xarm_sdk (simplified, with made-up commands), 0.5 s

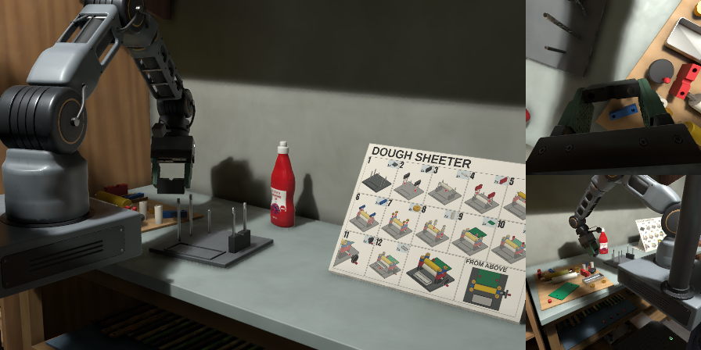R 474 145 108, -34 -28 -89, -64 77 0, 60. Base. Camera -605 -1067 483, 74 64 -22, 66 -75 0
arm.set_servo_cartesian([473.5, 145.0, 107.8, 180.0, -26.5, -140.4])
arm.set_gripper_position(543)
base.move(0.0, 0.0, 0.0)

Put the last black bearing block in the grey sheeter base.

arm.set_servo_cartesian([448.6, 113.1, 124.5, 180.2, -26.8, -118.8])
arm.set_gripper_position(443)
base.move(0.1, 0.0, 0.0)
